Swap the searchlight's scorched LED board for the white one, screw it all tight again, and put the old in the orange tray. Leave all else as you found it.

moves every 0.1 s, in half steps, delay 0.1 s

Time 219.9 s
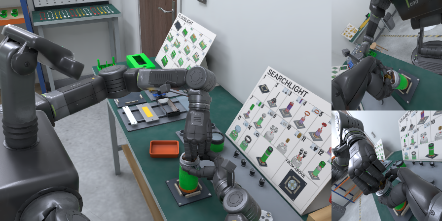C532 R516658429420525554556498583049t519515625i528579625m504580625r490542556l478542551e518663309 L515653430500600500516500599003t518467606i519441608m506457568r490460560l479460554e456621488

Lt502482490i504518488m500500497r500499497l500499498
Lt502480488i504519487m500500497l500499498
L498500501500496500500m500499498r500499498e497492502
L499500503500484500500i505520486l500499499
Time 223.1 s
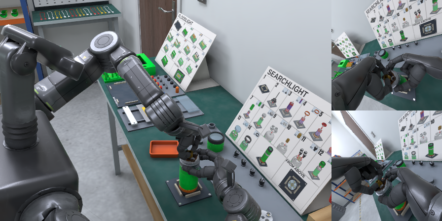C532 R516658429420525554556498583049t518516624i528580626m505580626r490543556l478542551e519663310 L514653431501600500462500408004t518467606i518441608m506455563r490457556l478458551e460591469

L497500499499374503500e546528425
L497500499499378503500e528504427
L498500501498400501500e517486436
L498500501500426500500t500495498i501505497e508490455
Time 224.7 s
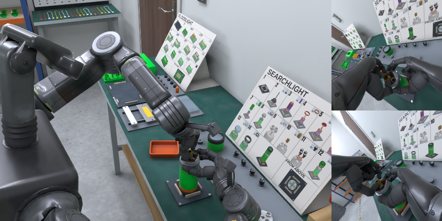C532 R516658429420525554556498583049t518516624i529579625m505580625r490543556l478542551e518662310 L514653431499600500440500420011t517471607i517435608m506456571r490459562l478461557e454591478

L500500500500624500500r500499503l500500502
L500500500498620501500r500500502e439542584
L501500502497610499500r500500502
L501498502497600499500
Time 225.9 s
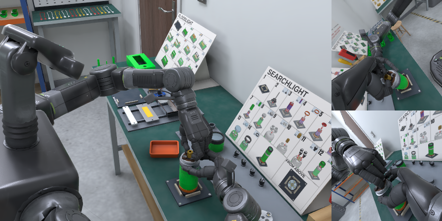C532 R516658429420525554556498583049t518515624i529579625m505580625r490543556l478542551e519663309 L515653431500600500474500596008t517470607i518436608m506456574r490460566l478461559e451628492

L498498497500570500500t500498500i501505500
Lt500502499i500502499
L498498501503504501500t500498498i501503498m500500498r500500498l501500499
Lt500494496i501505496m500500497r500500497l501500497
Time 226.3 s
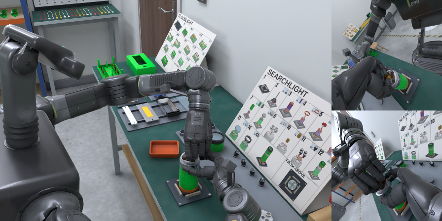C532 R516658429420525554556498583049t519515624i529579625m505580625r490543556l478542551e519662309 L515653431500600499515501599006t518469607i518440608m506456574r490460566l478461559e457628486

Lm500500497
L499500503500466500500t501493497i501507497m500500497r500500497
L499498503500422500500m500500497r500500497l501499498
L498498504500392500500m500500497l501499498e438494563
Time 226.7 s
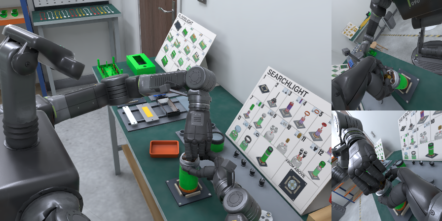C532 R516658429420525554556498583049t518516624i529579625m505580625r490543556l478542551e519663309 L515653431500600500508500600004t518467605i519441607m506456571r490460563l479461557e456628487

L498498504500388500500m500500497r500500497l501499498
L498498504500390500500m500500497l500500498
L497498502499394498500m500500497r500499497l500500498
L497500502499394498500
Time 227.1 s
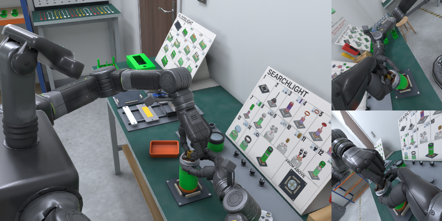C532 R516658429420525554556498583049t518516624i529579625m505580625r490543556l478542551e519663309 L515653431499600501430499572003t518467606i519441607m506456566r490460560l479460554e443624499

L497500502500394500500t500494497i501508496m500499497r500499498l500499498e506470494
L498498501500390500500
L497498499500384500500
L497498499500380500500r500499499l500499499
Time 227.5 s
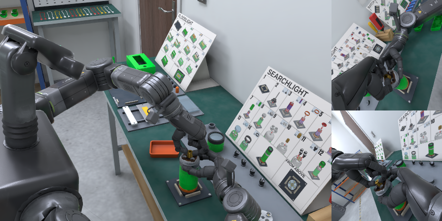C532 R516658429420525554556498583049t518515624i529579625m505580625r490543556l478542551e519663309 L514653432499600500400499505004t518467606i518441608m506455563r490459557l479459552e447617496

L497498499500380500500e562450429
L497500499501380502500e554410416
L497500499501380502500r499499499e544378396
L497500499501378502500e532372380
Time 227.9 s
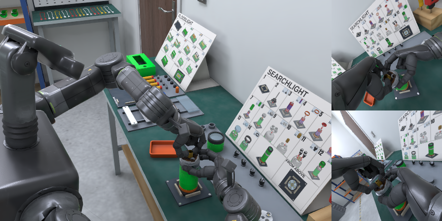C532 R516658429420525554556498583049t518516624i529579625m505580625r490543556l478542551e519662309 L514653432500600499429499430004t518467606i518441607m506455563r490458557l478458551e457601480

L498498501501378502500e534426390
Rt501548481i492471492 L498498501501378502500e542498416
L498498501499378503500e541522428
L497500499499382503500e526502431
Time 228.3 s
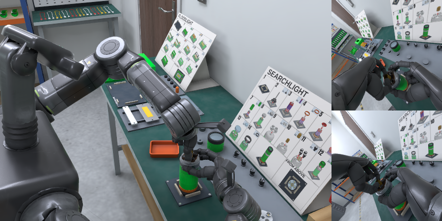C532 R516658429420525554556498583049t519516624i528580625m505580625r490543556l478542551e519663310 L514653431501600500505500400004t517467606i518441608m506455563r490458556l478458551e464594462

L497498499500400500500e514484438
L498498501500426500500t501495498i501506497e507484454
L499498503498460501500t500498499i500502499
L499496503t500501500i500499500
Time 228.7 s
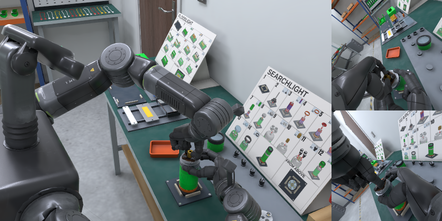C532 R516658429420525554556498583049t519516624i528580625m505580625r490543556l478542551e519662310 L514653431501600501562500421004t517467606i518441608m506455563r490458556l478458551e467592453

L499496503498496501500i500499500
L497496502498508501500t501502500i500498500
L497498502498548501500t501503500i500497500e494502525
L497498502498596501500t500504500i499497500e488510554
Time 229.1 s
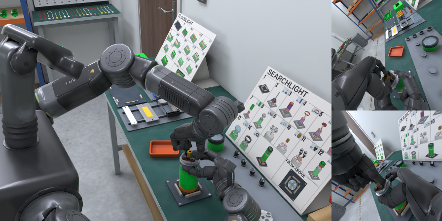C532 R516658429420525554556498583049t519516624i528579625m505580625r490543556l478542551e518662310 L514652431500600500561500421007t517469607i518439608m506455563r490458556l478458551e466592454

L499498503498622501500t500503499
L499498503500626500500t500500499i500498500m500501503r500501502l500501501e463480567
L501498502500628500500t500499500m500501506r501503503l501503503
L498500501500628500500r500502506l500501504
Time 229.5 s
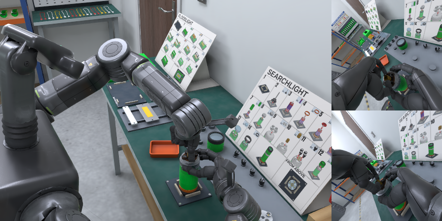C532 R516658429420525554556498583049t519516624i528579625m505580625r490543556l478542551e519663310 L514652432500600500483500401011t518472606i518436608m506456564r490458557l478459551e460590468

L498498501500628500500m500500506r500501504l500501503
L498498501500626500500m500500506r500500503l500499504
L501500502498624501500r500500502l501501504e434532596
L501502502498620501500r500500502l501501504
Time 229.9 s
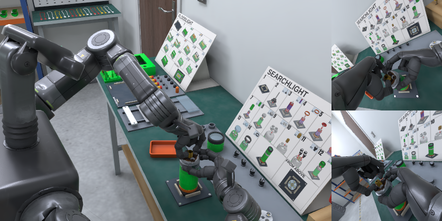C532 R516658429420525554556498583049t519516624i528579625m505580625r490543556l478542551e519662309 L514653431499600501413500451010t518471606i518435608m506456572r490460562l478460556e448594487

L500500500497612499500r500500502
L501500502497602499500r500500502
L501500502497596499500r500500502
L501500502498594501500
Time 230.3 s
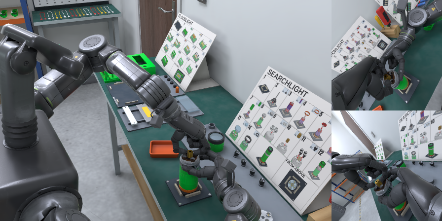C532 R516658429420525554556498583049t519516624i528579625m505580625r490543556l478542551e518662309 L514653431499600501403499525010t518471606i518435608m506456574r490460565l479461559e440604499

L502500499498592501500
L502498499500596500500e530592496
L502500499500604500500e551614476
L498504501498612501500t500496500i500504500
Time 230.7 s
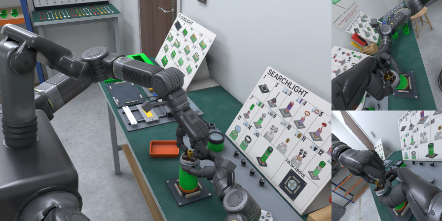C532 R516658429420525554556498583049t519516624i528579625m505580625r490543556l478542551e519663309 L515652431500600501439499579010t518471606i518435608m506456574r490460565l479461559e445621498

L497500499500620500500t500495500i500505500
L498498497500612500500i500505500
L498498497500570500500t500497500i501504500
Lt500501499i500502499
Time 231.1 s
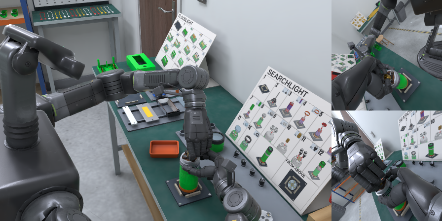C532 R516658429420525554556498583049t519515624i528579625m505580625r490543556l478542551e519663309 L515653431500600500511500599005t518468607i518439608m507456574r490460565l479461559e456626487

Lt500497497i501504497m500500498r500499498l500500498
Lt500496497i501505496m500500497r500500497l501500497
Lt500498499i501503499m500500497
L498498501t500498499m500500497r500500497l501499497
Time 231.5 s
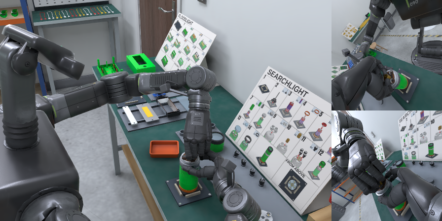C532 R516658429420525554556498583049t519516624i528579625m505580625r490543556l478542551e519663309 L515653431500600500515500599004t518467606i518440607m507456572r490460563l479461557e456626487

Rt500548481i492470492m502475491 L498498501500486500500i500503499m500500497r500500497
L498498501500444500500m500500497l500500498
L499498503500404500500t499498499m500500497r500499498l500499498e442492559
L498498504500388500500
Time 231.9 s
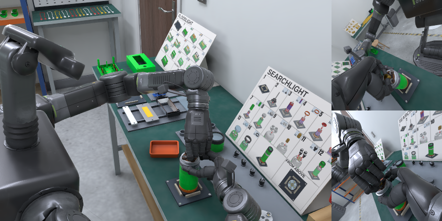C532 R516658429420525554556498583049t519516624i528579625m506580625r490543556l478542551e519662309 L515653431500600501491499600004t518467606i518440607m507456568r490460560l479460555e451626493

L497498502499390498500t500497499i501504498m500500497r500499498
L497498502499394498500i501505498l500499498
L498498501497398499500t501496498i501506497m500499498r500499498e472454519
L498498501498400501500t501495498i501507497m500499498e492458502
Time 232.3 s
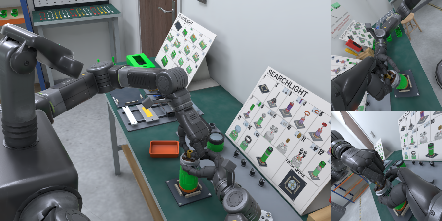C532 R516658429420525554556498583049t518515624i528579625m506580625r490543556l478542551e518662309 L515653431500600501431499572004t517467606i518440608m507456565r490459559l479459553e443621499

L497498502500398500500t501494497i501507497r499499498
L497498502500396500500l500500499
L497498499500390500500r499499499
L498498501500382500500
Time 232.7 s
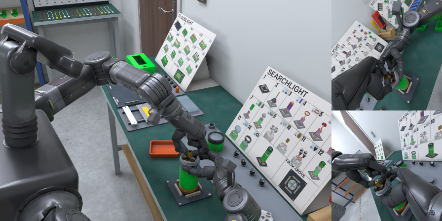C532 R516658429420525554556498583049t518516624i528579625m506580625r490543556l478542551e518662309 L514653432499600499400499501004t518467606i518440608m507455563r490458556l478459551e446612496

L497498499502378499500
L497498499501378502500e562436409
Re501502502 L497500499501378502500e544392391
L497498499501378502500e535390380
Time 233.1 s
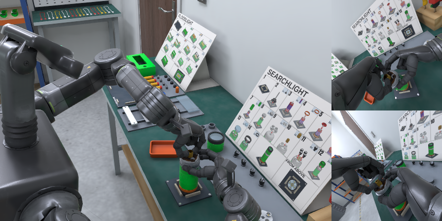C532 R516659429420525554556498583049t519516624i528579625m506580625r490543556l478542551e519662310 L514653432500600499432499427004t517467606i518441608m507455563r490457556l478459551e457599479

L497498499501378502500
L497498499500378500500
L498500501499376503500e538518428
L498500501499384503500e525498429
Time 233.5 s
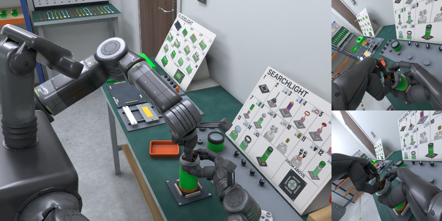C532 R516658429420525554556498583049t518516624i528579625m506580625r490543556l478542551e519663310 L514653431501600500509500400004t517467606i518441608m507455563r490457556l478459551e465594461

L498498501499406503500e511486442
L498498501500432500500t501496498i501505497e507490458
L499498503498464501500t500499500i500501500
L499496503t500501500i500499500
